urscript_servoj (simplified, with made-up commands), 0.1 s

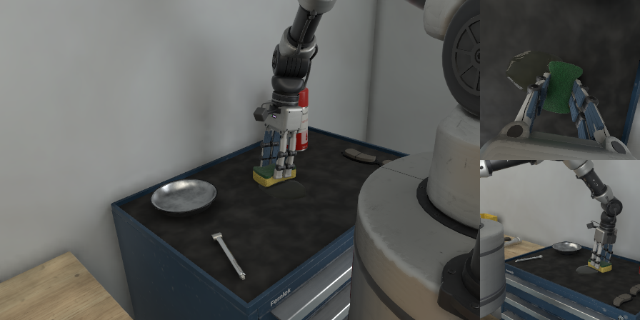R joints 27 67 71 14 44 -116, 564 -220 994, 4 17 -98, 98 -19 1, 45. Torso joints 282. Camera -72 454 1448, 68 -60 -42, -68 -73 -5
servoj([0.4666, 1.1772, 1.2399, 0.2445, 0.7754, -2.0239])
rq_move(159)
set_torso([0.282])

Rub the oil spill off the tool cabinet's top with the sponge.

servoj([0.4902, 1.0821, 1.4896, 0.2816, 0.6405, -2.0959])
rq_move(165)
